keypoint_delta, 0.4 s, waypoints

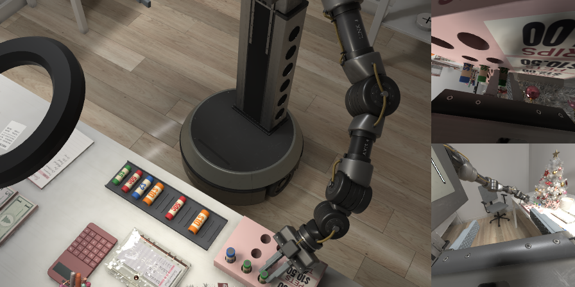R -143 842 1096, 73 10 -68, -68 -5 -74, 110. L 130 1149 411, -70 57 -43, 53 0 -85, 18. Camera 1209, 0 82 57, 100 0 0

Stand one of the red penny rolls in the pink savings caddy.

R500500500 L501497502505499490494499509
